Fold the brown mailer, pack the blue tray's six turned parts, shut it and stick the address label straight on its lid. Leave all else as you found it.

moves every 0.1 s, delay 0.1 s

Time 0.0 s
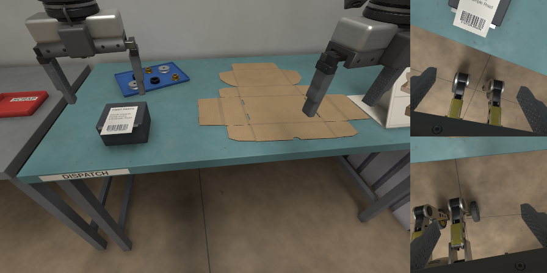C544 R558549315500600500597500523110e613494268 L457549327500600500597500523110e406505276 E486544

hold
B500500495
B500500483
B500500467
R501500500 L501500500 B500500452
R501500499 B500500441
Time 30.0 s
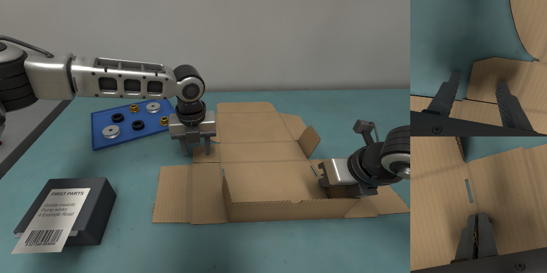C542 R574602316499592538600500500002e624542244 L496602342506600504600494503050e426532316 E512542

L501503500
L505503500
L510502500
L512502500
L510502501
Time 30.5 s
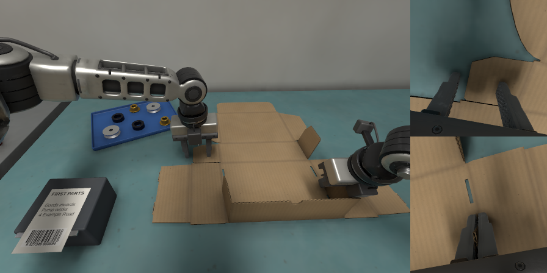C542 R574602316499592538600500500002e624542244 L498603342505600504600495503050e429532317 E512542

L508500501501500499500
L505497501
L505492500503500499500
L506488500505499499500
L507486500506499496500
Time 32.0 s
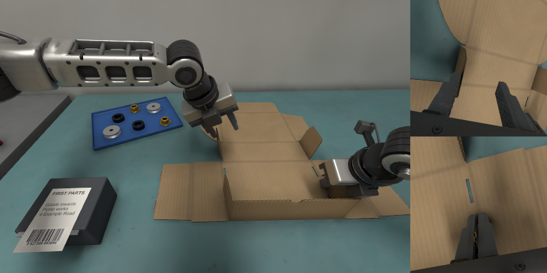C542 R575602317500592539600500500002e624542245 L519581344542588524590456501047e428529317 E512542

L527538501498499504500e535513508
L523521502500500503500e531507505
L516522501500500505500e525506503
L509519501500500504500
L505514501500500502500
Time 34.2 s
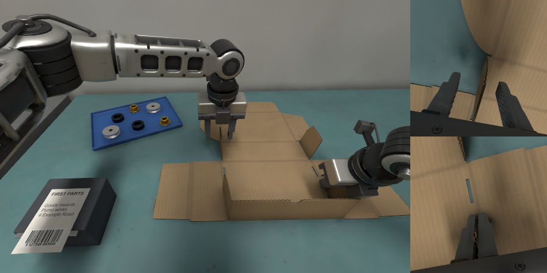C542 R574602316500592538600500499002e624542244 L511590348500600507600500503050e445526319 E512542

L500501501
hold
L500501501500500500460
L500501501500500500460
L500501501499500500468
hold
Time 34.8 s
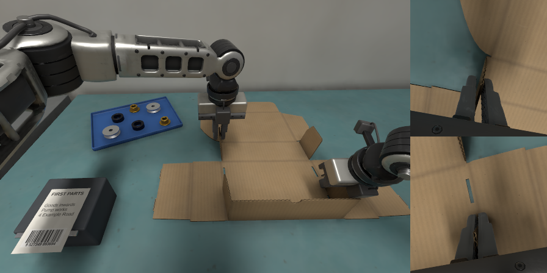C542 R574602316500592539600500500002e624542244 L512590348501600507600499502003e445526319 E512542

L497501502500499501500
hold
hold
R501509498498501500505 L501497499501500502505
L504492494503502502500
L504489484504502501500
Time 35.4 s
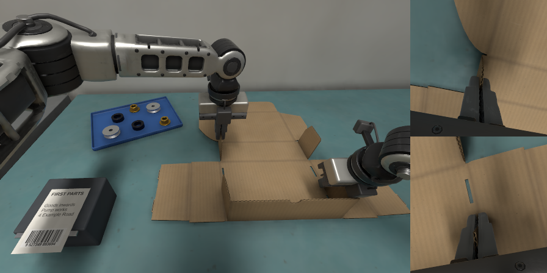C542 R574602316499592539600501500002e624542244 L512589347499599510600501501003e445525318 E512542

L504489475503501499500
L504492468503501499505
L505497464503502499500
L506503463503502498500
R501509499498502498505 L506508464503502497505e500496499
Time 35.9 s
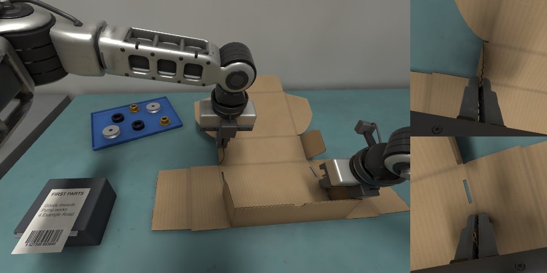C542 R574602316498592538600501501003e625542243 L512587332497598521600502503004e442521318 E512542

L506513467502503498500
R500508500499502498500 L505518473501503498500
R500504500503501498500 L504515484
R500500499507501499500
R499500499507501499500 L503506498
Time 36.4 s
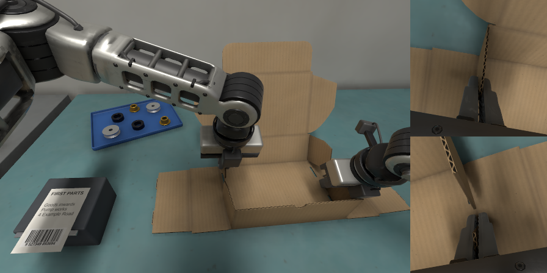C542 R574601316499591542600501501003e625542241 L512590322499597526600501502004e444520318 E512542

R499502500
L503506499499502499500
hold
hold
hold
R498503501501498499537 L502505499498502498490
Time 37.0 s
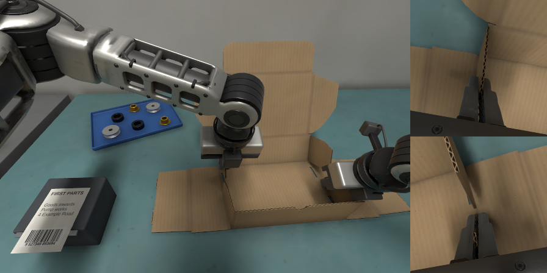C542 R574600316499590544600501502003e625542241 L512590322498596526600501502004e444520318 E512542

R497503502501495499500e500497501 L502506498499502499500
R498502506 L501510495505501500500
R500502509501499500500 L501514490512502502500
R501502507 L501520488515502502500
L501523488515502502500
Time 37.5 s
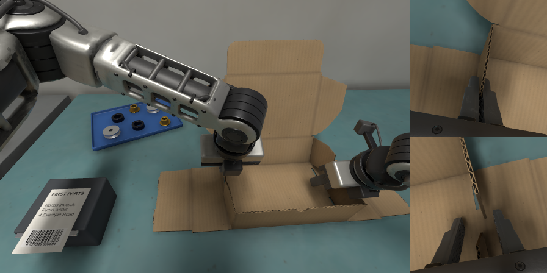C542 R573601318497589545600500507040e625541242 L513592320499591541600501502003e449520318 E512542

L501519492508502502500
hold
hold
R500502501500500500460
hold
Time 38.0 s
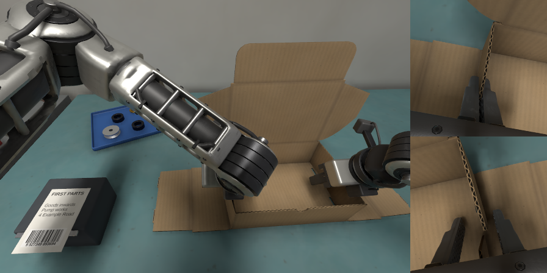C542 R573601318497589545600500507040e625541242 L513596318498585553600501502002e454521318 E512542

hold
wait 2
R499502501
hold
hold
L500508500497501501540
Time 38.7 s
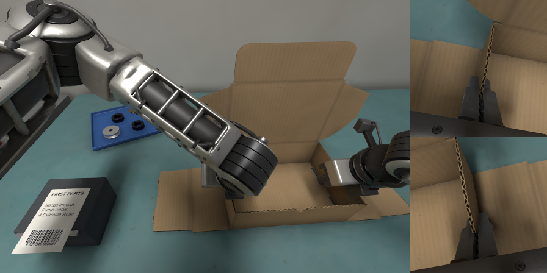C542 R574601318497589545600500506003e625541242 L513596318498585552600501502002e454521318 E512542

L500508500497501501540
L500508500498502501540
L501503500499501500518
hold
L500500500
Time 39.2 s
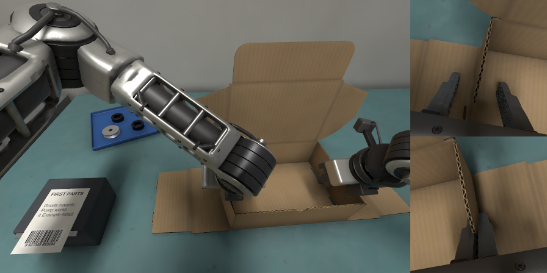C542 R573600318497589545600500507002e625541242 L513598317498586551600502501050e454522317 E512542

L500486496499501498500
L501461489497503495500e484476496
L494448489495504493500
L482451495494504492500
R500502501500503500500 L468466507494503492500
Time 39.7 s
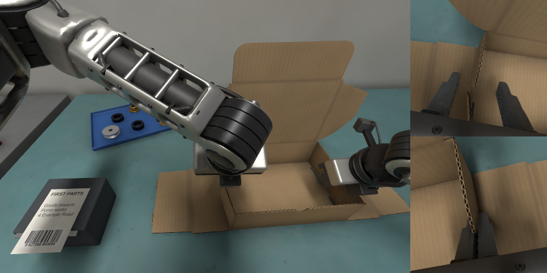C542 R573600319497589545600500507002e625541242 L509578314509589545600492496050e439512315 E512542

R500502503500507500500 L455486519494503492500
R500503505500511500500 L447499526494503493500
R501503505499512500500 L444503527495503493500e421520461
R502503504499509500500 L445505526495504493500e431522454
L445508526495504493500e443523451
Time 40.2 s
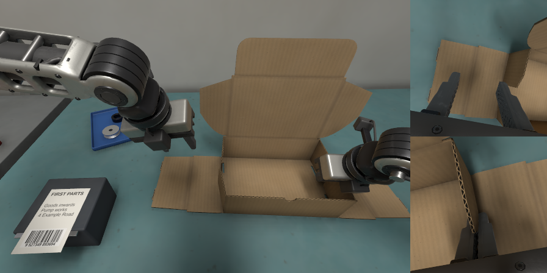C542 R573601321504589545600500491002e623542246 L482576327525591534597477491050e397521298 E512542

R501503500500502504500 L447518522495503493500
R501503500500501510500 L453531514495503493500
R502503499501500515500 L466531506497502495500
R502503499501500518500 L484516502499501498500
R502502499501501514500 L509513498496502495500
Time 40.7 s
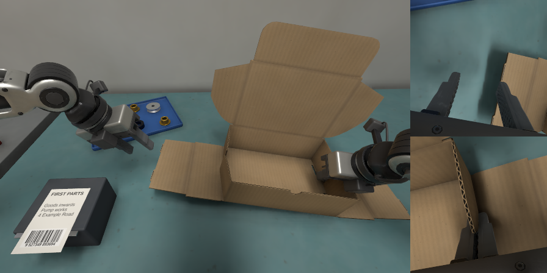C542 R574600321487587547597520490002e626542239 L461587333536590526593465489050e381530280 E512542

L534528494489505487500
L537525493488505485500
R500503500500500499500 L523500496494502491500
R500503500500500496500 L513484498498500493500
R499503500499500492500 L512487498499500491500
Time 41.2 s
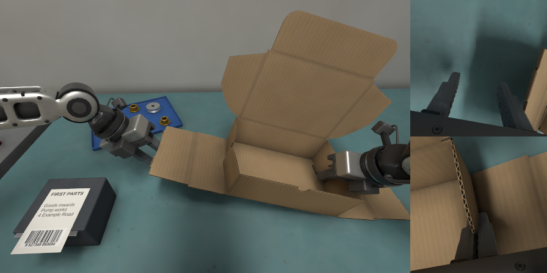C542 R574600320485587547597522490002e626542238 L474592331554583511584447490050e385532286 E512542

R499503500499500489500 L515493499499500489500
R499503500499500488500 L519494499499500488500
R499503500499501489500 L525492498499500489500e504500508
R500503500499501491500 L531490496499500490500e509498513
R500503500499500494500 L536487496499501491500e513498517
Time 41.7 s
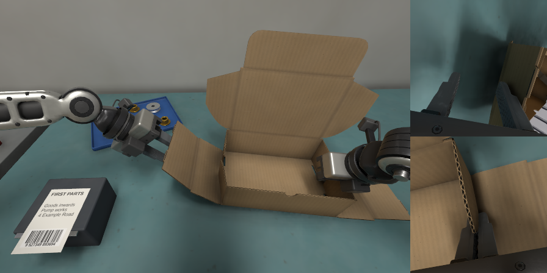C542 R574601320503589546599502489002e624543245 L486587329570571510571430492050e387533289 E512542

L539484495499501494500
L542484495499500496500
L543490495
L539498496500500501500
L530506497501500504500e529489523
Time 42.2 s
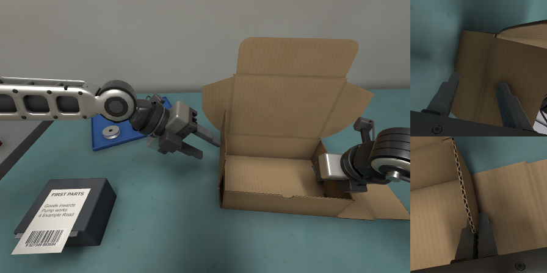C542 R574601321504589545599500490002e623543246 L508582326574567508567426492050e400531302 E512542

L522512498501500509500e530487521
L517518498502500516500
L513521499504499521500
L507521501508496524500
L503520504512495525500
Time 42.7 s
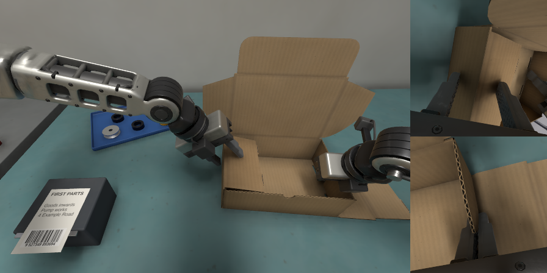C542 R574600321505589545599500490002e623543246 L517590326551585516586450490051e420522313 E512542

L502519505514495526500
L501519506514496526500e559484509
L500518505514497525500e558489505
L499513504510499519500e542496502
L499506502505500509500e520499500
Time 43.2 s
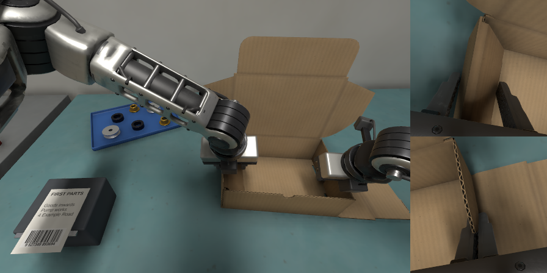C542 R574601321505589545599500490002e623543246 L518598328511591540599494488051e448516317 E512542

hold
hold
hold
L494503498500498502460
L489504497500498504460
L489503498500499503463
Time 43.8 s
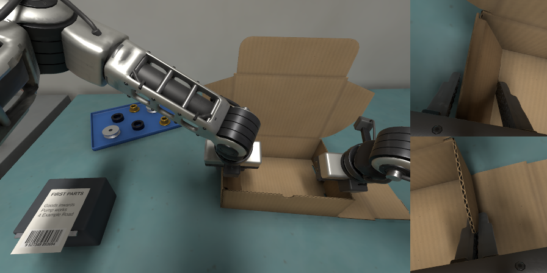C542 R574600321504589545599500490002e623543246 L516599328506590543599498490029e449516317 E512542

L491502499499500502500
L494502499
L499501499
hold
hold
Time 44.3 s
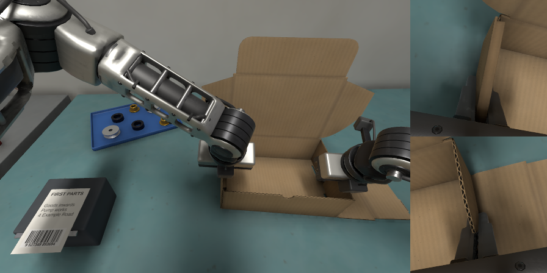C542 R573600320504589545599500490002e623543246 L513599328504590543600500490009e448515317 E512542

R500498501499501500540 L500509499499501500508
R500494500499501500540 L500517499
R500494501499500500540 L500517499
R501499501500500500518 L499514499499500500508
R500501501500500500500
hold
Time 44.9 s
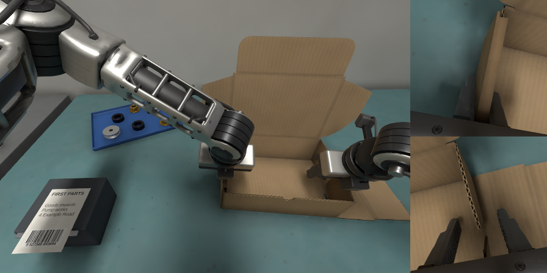C542 R574599321505589545599500489051e623542247 L513600328504591541600500490010e448517317 E512542

R500500501
hold
hold
hold
hold
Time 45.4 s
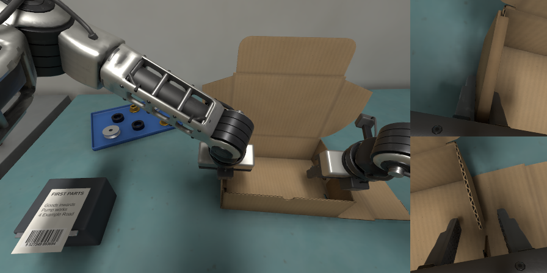C542 R574599321505589545599500489051e623542247 L513601328504591540600500491010e448517317 E512542

hold
R500473495497508509500 L499511501502501500490
R500448489495516518500
R502449483494518521500
R507468478494518522500
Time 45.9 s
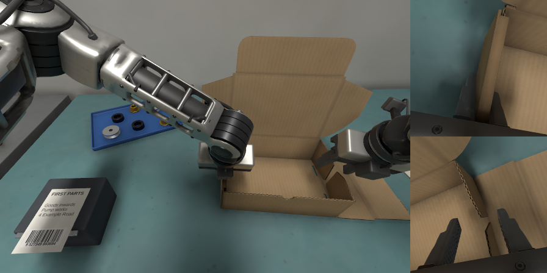C542 R574581315491591540592523468051e626537241 L513601327504592540600499491009e448517317 E512542

R520502481494519522500
R530529486494518521500 L497510502
R523526493496511513500 L485509507503503501500e489501500
R509509498 L471509513503504501500e475496498
L462508517503505500500
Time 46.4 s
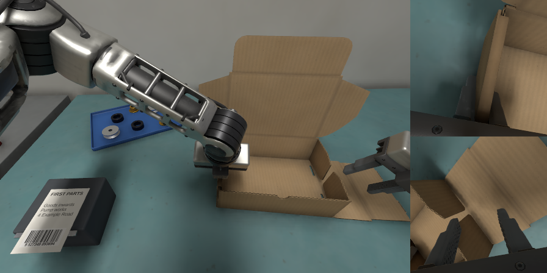C542 R583588309477590537575541448051e629537225 L508600330506592540599499488009e442516317 E512542

R500500501500500500500 L461507518503505501500
L462506518503505501500
L463505517503505501500
L463504517503505501500e459511489
L463503517503505500500e457517486
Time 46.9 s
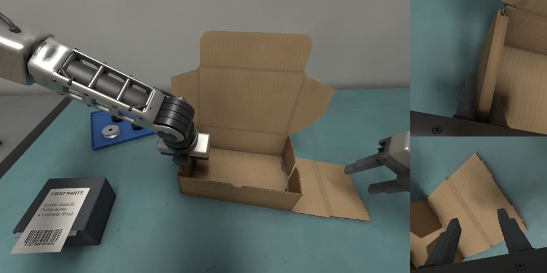C542 R583588309476590537575541448051e629537224 L488600338509592539598500479009e420516312 E512542

L464502517503505500500e458516483
L467502516502505499500
L479501511500503493500
L491501505499501486500
L497501502498500483500
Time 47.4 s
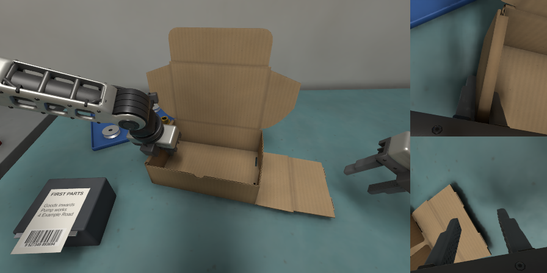C542 R583588309477590537575541448051e629537224 L475600344520591537596489473009e401522303 E512542

R496503501500499501500 L498501502498500484500
R478519506499490508500 L499501502499500490500
R463531509498483515500e496513523
R470514508499488512500e497505518 L500501501502501500500
R485489504501495507500e499499506 L500501501503500502500
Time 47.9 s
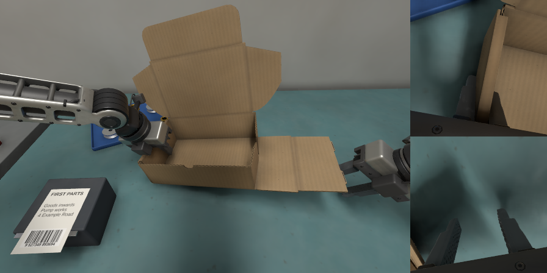C542 R572595312457585530575552460051e627540231 L475600344533589533593475474009e395525298 E512542

R490483502502499507500 L500501501504500506500
R488490503502500510500 L501502501504500510500
R483493505503500512500 L502502501505501511500
R478494507503500512500 L501502501505501511500
R472492508503500510500 L501502501505501510500e516493511
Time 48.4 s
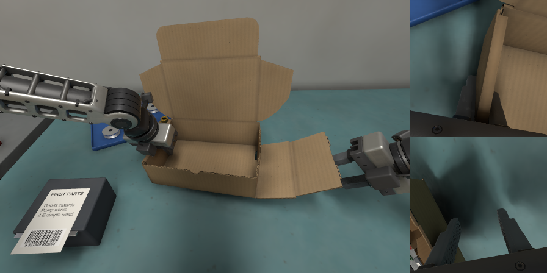C542 R564589314442574534565567464050e627542231 L475600344517591537596492474009e402522303 E512542

R468489509502500509500 L501502501504501507500
R464485510502500507500 L501502501503501503500
R460483511501500505500 L500502501503501501500
R459486511
R460493511e488499532
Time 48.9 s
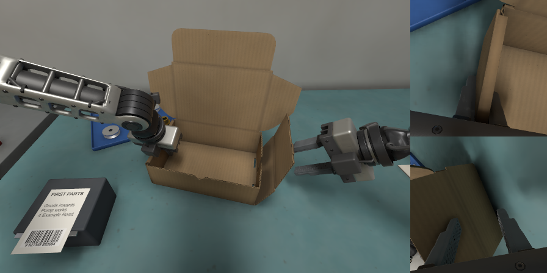C542 R544582320434566536557575466050e624544243 L475600344511591539596500474009e406520306 E512542

R466502510500501497500
R476509509499501494500
R484515510497500488500 L501502501
R488520511496499482500
R492521509499500476500 L503501501
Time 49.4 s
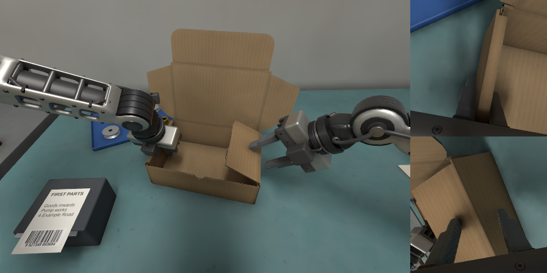C542 R531587326447578533569563463051e615542261 L475601344510592539597501474009e406520306 E512542

R497520505504500471500
R500522502505498468500
R501527502504498467500
R501523504505497468500e460489533
R501515503504496472500e463488527
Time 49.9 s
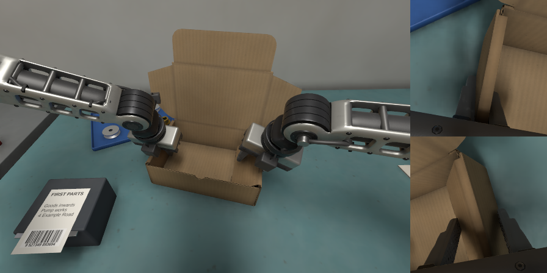C542 R530597328495592540594518470051e599536279 L475601344510591539596500473009e406520306 E512542

R501509501502497483500
hold
R501500500500500499500
hold
R501501500500500499460
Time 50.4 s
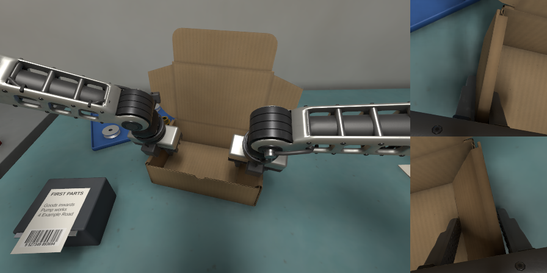C542 R530598328508591542596504473051e593534283 L476600344511591539596500473009e406520305 E512542

R504503499499499498460
R508504498499499496460
R506502498499499497490
R507502498499499498490
R505502498499499499490
